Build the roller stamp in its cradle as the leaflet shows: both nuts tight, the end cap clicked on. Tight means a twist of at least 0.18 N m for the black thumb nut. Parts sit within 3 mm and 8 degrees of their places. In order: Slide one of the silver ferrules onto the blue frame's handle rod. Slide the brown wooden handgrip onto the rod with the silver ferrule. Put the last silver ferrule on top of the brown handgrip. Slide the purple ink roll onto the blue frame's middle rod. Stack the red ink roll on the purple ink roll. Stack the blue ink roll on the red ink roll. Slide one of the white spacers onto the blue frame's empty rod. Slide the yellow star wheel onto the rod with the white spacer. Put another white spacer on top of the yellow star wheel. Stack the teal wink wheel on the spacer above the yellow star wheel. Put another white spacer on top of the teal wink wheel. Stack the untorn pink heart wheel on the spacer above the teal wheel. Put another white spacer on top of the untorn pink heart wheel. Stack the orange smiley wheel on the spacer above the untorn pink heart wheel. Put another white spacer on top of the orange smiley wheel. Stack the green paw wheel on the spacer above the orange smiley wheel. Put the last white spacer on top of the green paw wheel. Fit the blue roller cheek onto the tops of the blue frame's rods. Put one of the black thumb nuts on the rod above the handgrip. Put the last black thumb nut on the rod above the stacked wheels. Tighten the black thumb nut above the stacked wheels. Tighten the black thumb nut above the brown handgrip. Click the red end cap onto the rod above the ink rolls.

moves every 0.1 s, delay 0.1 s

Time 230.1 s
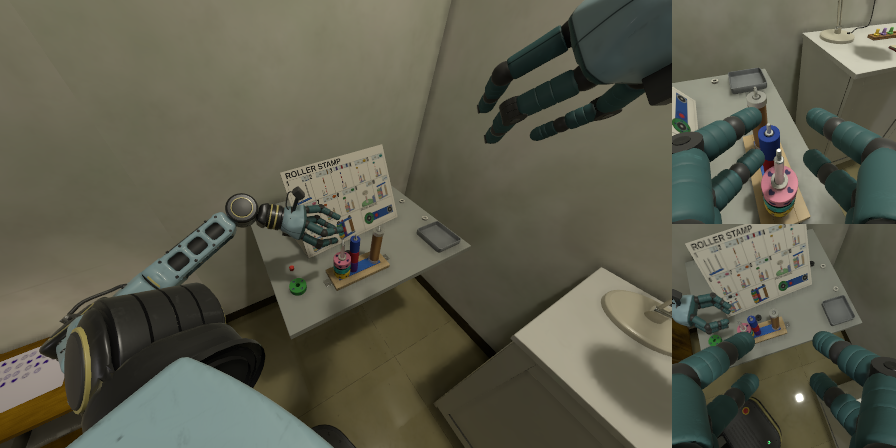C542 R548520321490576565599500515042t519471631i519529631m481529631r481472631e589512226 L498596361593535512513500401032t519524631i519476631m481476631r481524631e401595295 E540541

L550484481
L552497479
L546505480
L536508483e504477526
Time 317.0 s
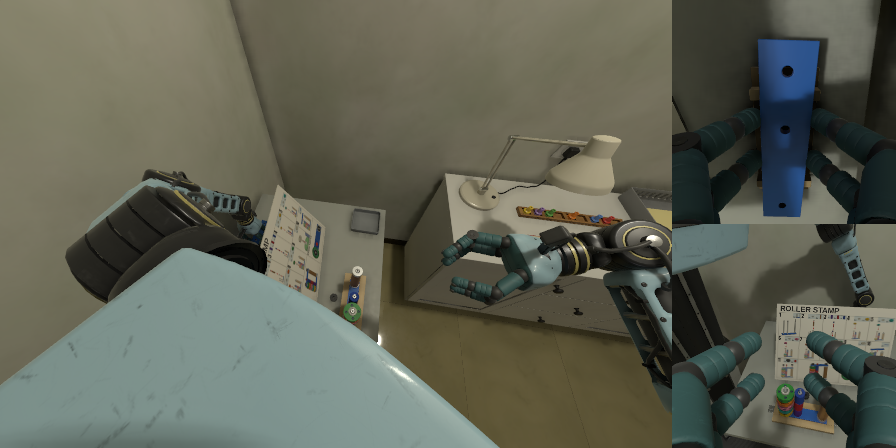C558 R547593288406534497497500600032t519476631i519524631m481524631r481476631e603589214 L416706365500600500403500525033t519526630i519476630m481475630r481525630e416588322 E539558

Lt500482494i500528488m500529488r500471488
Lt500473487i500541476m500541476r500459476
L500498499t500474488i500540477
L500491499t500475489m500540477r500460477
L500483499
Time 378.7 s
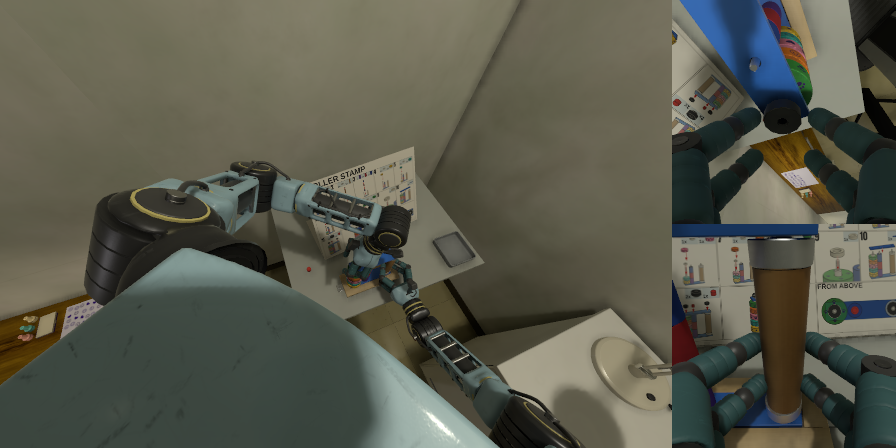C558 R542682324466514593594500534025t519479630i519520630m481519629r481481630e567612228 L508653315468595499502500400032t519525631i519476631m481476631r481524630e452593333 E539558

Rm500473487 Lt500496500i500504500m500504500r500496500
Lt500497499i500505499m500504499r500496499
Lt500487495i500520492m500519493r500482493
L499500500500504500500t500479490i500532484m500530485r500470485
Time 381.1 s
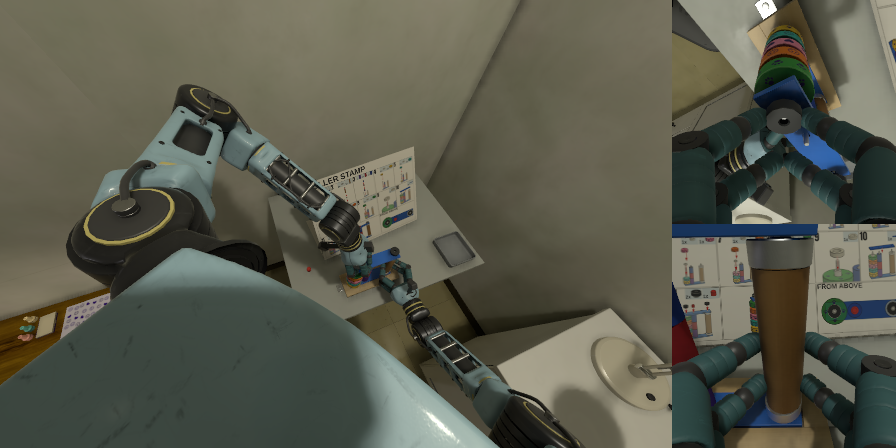C558 R542682324466514593594500534025t519478630i519520630m481519629r481480630e567612228 L516653314531595491527500596021t519518631i519481631m481493627r481507627e439562344 E539558

L494500493500572500500t500493498i500510497m500498501r500503501
L494499494499568500500t500495499i500507498
L496499496499549500500t500498499i500502499m500500499r500499500
L498499497499526500500t500501500i500499500r500499500
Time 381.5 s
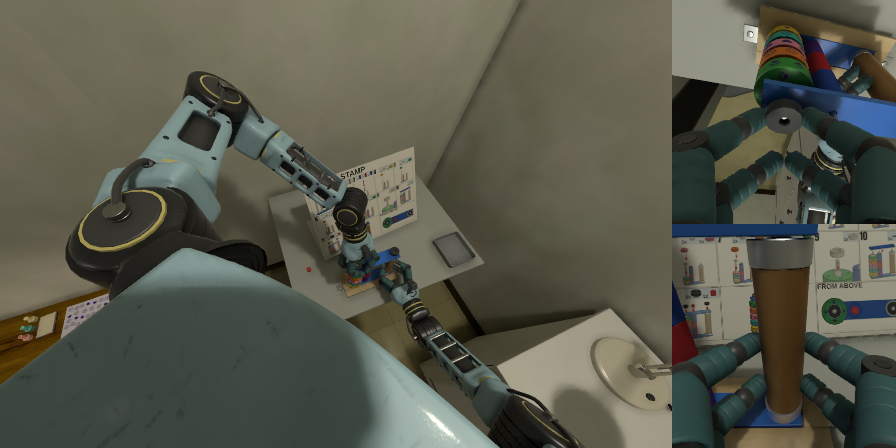C558 R542682324466514593594500534025t519478630i519520630m481519629r481480630e566612228 L514654312514595472590500544022t519519631i519481631m481492628r481509627e446559346 E539558

Lt500503500i500497500m500498500r500501500
Lt500505500i500496500m500495500r500505500
Lt500507500i500494500m500488503r500512502
Lt500504500i500497500m500487503r500513503
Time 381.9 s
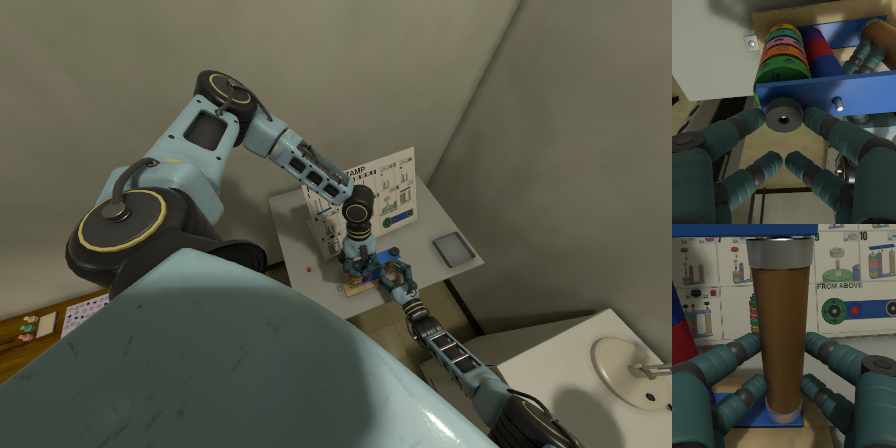C558 R542682324466514593594500534025t519478630i519520630m481519629r481480630e566612228 L513654311507595468597500522028t519522631i519478631m481490627r481510627e448559346 E539558

Rm500474488 Lt500501500m500489503r500511503
Lm500493502r500507502
Lm500496501r500504501
hold
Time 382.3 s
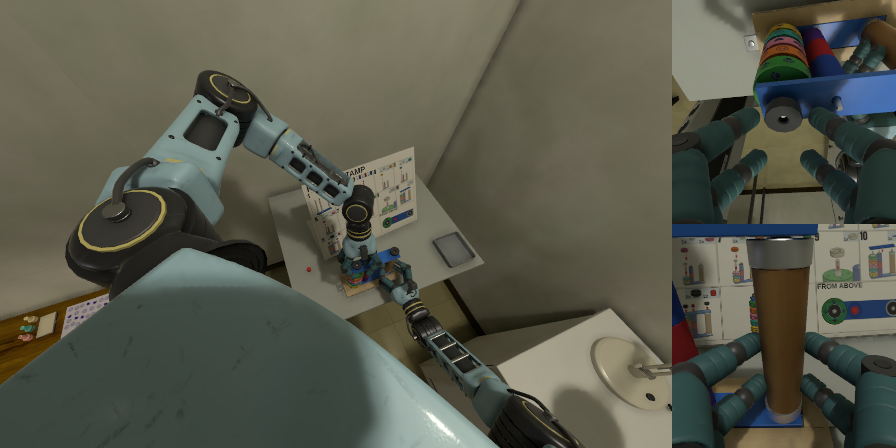C558 R542682324466514593594500534025t519478630i519520630m481519629r481480630e566612228 L513654311507595468597500522034t519525631i519474631m481478630r481522630e448559346 E539558

Lm500498500r500502500
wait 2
L502500500500477500500
L504500501500453500500e476508496
L504500503500434500500
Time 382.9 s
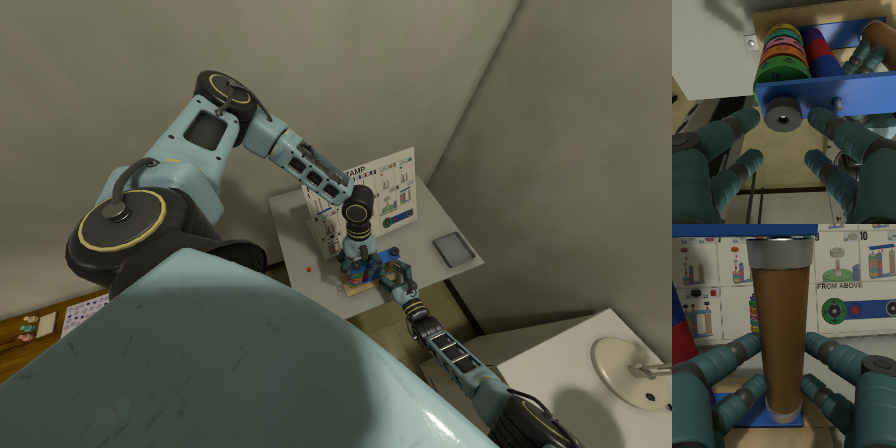C558 R542682324466514593594500534025t519478630i519520630m481519629r481480630e566612228 L514654311509595469596500528034t519525631i519474631m481475631r481525631e448559346 E539558

L504499504500429500500
L504499505500428499500
L504499505500428499500
L502499506501428499500
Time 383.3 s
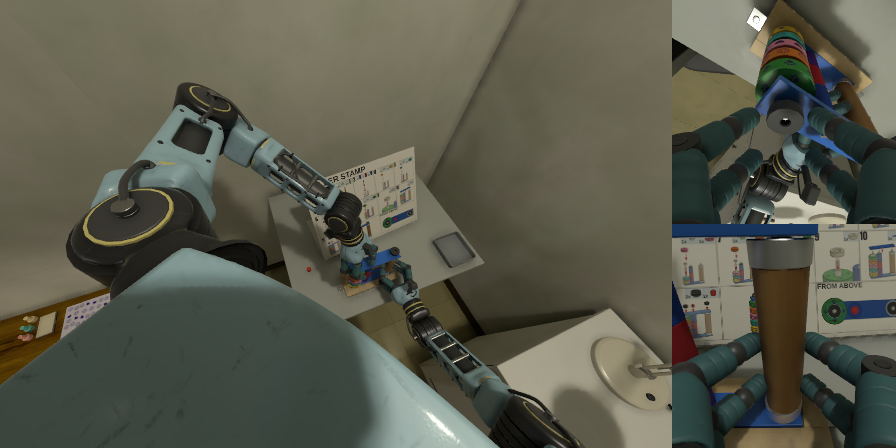C558 R542682324466514593594500534025t519478630i519520630m481519629r481480630e567612228 L516654313528595485547500588034t519525631i519475631m481475631r481525631e438563344 E539558

L500499507501427499500
L498499507501427499500
L497500506501427499500e518526497
L496500505501428499500
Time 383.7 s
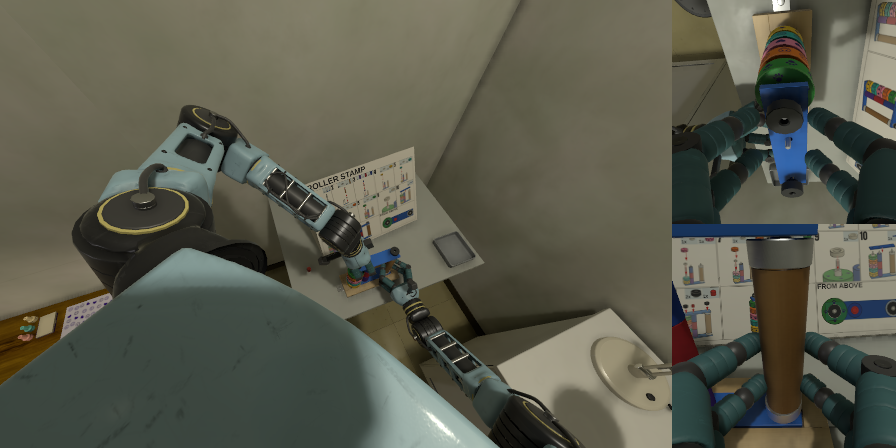C558 R542682324466514593594500534025t519478630i519520630m481519629r481480630e567612228 L516653316530595512464500593034t519525631i519475631m481475631r481525631e437571342 E539558

L495500504501428500500
L493499502500428500500
L492499500500427500500e528523493
L491500498500428501500e527520493
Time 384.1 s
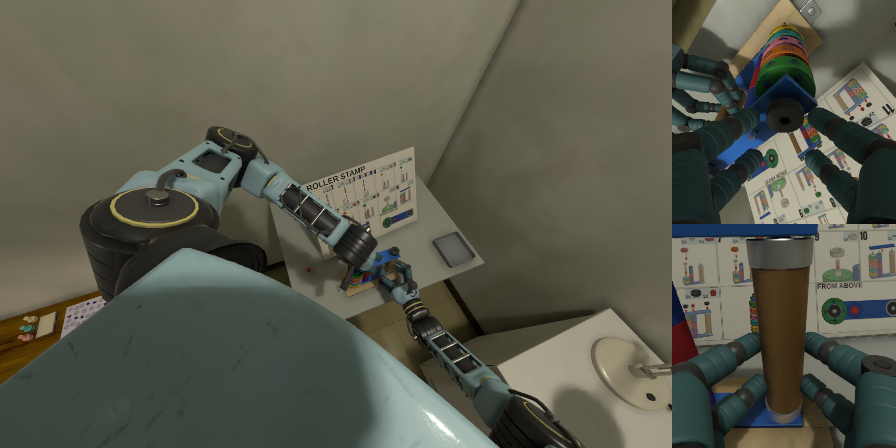C558 R542682324466514593594500534025t519478630i519520630m481519629r481480630e567612228 L514653319511595530406501533034t519525631i519475631m481475631r481525631e445581340 E539558

L492500497501428501500e524519491
L493499495501428501500e517521489
L493499494501428500500e511520488
L494499493500428500500e505519488
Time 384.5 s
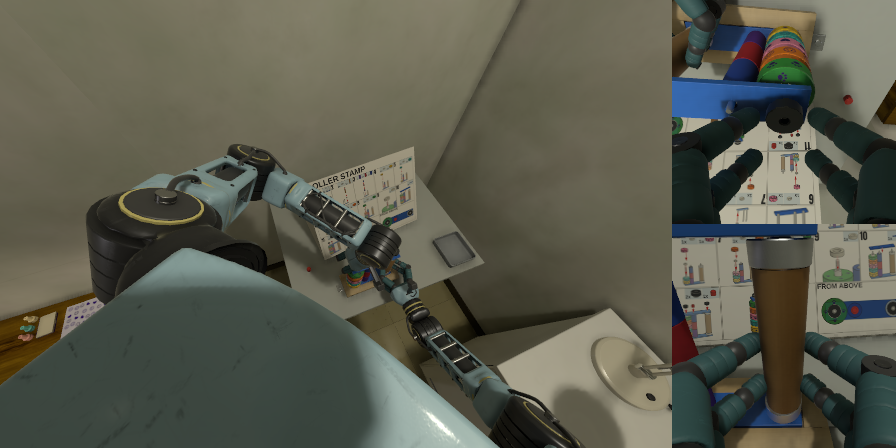C558 R542682324466514593594500534025t519478630i519520630m481519629r481480630e566612228 L510653319484595528414500450034t519525631i519475631m481475631r481525631e452588337 E539558

L495500492500429500500e501515490
L497500491500429500500e497511492
L499500491500433500500t500495500i500505500m500504500r500496500e493509493
L500499494501452500500
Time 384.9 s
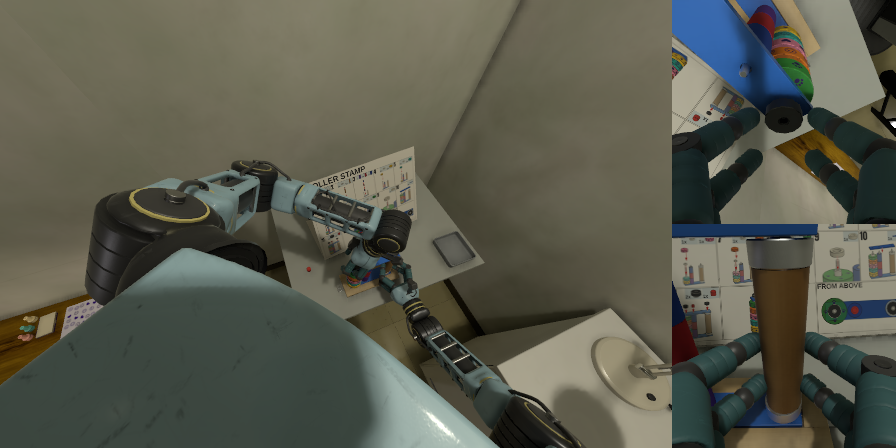C558 R542682324466514593594500534025t519478630i519520630m481519629r481480630e567612228 L508653316468595506482500402034t519525631i519475631m481475631r481525631e453593333 E539558

Li500505500m500504500r500496500
L500499498500492500500t500497500i500505500m500504500r500496500
Lt500495499i500508498m500507498r500493498
L500500499500500500500t500484494i500524490m500523491r500477491
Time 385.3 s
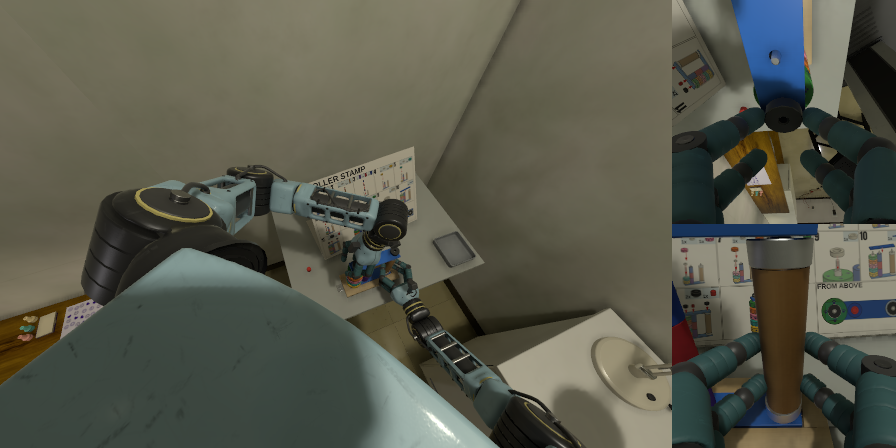C558 R542682324466514593594500534025t519478630i519520630m481519629r481480630e567612228 L508653314468595492524500403025t519520631i519479631m481479631r481521631e451595332 E539558

L499500500500504500500t500476488i500536480m500534481r500466481
L499500502500524500500t500478489i500533482m500526485r500474485
L500499504500547500500t499481492i500529486m500513493r500487493
L501499506501564500500t499485495i500524490m500508497r500492497
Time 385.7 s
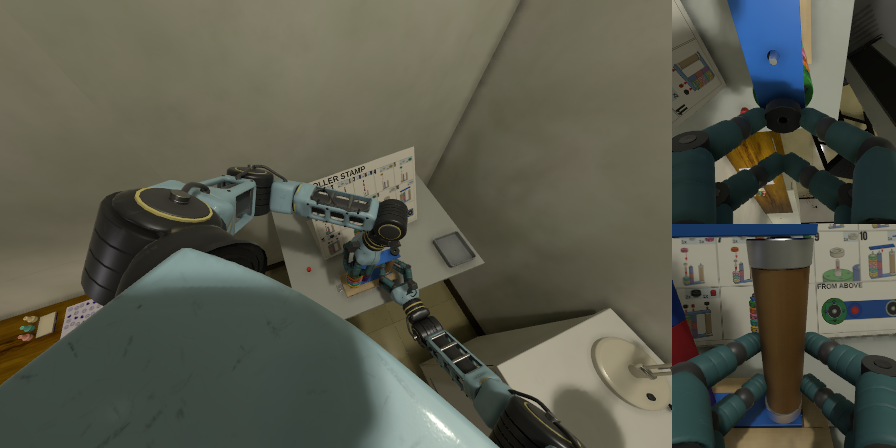C558 R542682324466514593594500534025t519478630i519520630m481519629r481480630e567612228 L508653314468595494517500401020t519517630i519481631m481495625r481505625e451594332 E539558

L503499506501570500500t499487497i500521492m500505499r500495499e507484511
L504499506500571500500t500489497i500518494m500503500r500497500e503482512
L505499505500572500500t500490497i500516495m500501500r500499500e498480512
L506499504500572501500t500492497i500512496m500498501r500503501e493480512
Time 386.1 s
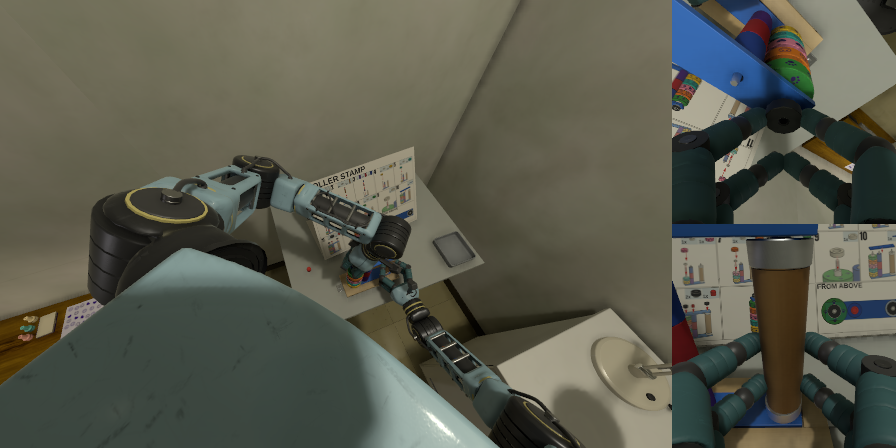C558 R542682324466514593594500534025t519478630i519520630m481519629r481480630e567612228 L509654317474595519442501419021t518518631i519481631m481494627r481506627e454590336 E539558

L506500503500572501500t500494498i500509497m500495501r500505501e488479511
L507500501500571501500t500495499i500507498m500494502r500507502e484478511
L507500499500571500500t500496499i500505498m500493502r500507502e479476510
L507500497500571500500i500505499e476474509
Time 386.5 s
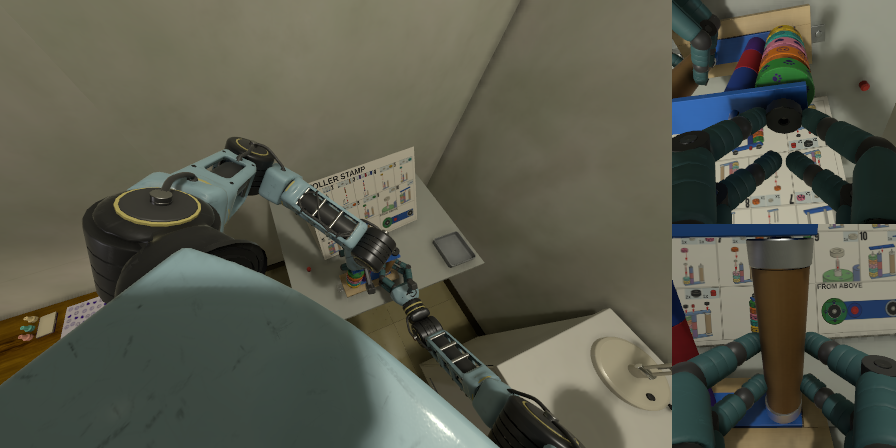C558 R542682324466514593594500534025t519478630i519520630m481519629r481480630e567612228 L512654319497594533400500492022t518519631i519481631m481490628r481510628e450583339 E539558

L507500495500572500500
L506500494500572500500t500494499i499509498m500502500r500498500
L505500493500572500500t500492498i499512497m500505499r500495499
L503500492500572500500i499512496m500506498r500494498
